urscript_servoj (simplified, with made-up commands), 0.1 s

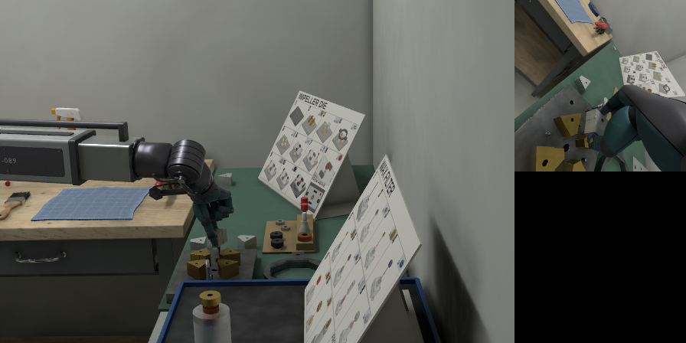R joints 46 89 92 39 -84 -106, 536 -344 988, 18 -13 -97, 61 79 0, 13, tips 15 22 122, 15 67 123, 7 32 71, -8 28 65, -17 31 57. Torso joints 700. Base. Camera -192 -1687 1573, 51 81 -28, 84 -54 -4
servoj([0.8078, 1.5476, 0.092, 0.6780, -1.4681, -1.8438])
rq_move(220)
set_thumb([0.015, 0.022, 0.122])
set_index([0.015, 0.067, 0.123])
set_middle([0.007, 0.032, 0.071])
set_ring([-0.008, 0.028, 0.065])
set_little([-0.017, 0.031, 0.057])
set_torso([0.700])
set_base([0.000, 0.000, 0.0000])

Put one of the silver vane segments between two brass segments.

servoj([0.8068, 1.5410, 0.094, 0.6680, -1.4705, -1.8517])
rq_move(254)
set_thumb([0.017, 0.043, 0.116])
set_index([0.018, 0.048, 0.118])
set_middle([0.007, 0.032, 0.070])
set_ring([-0.008, 0.028, 0.064])
set_base([0.000, 0.000, -0.0001])
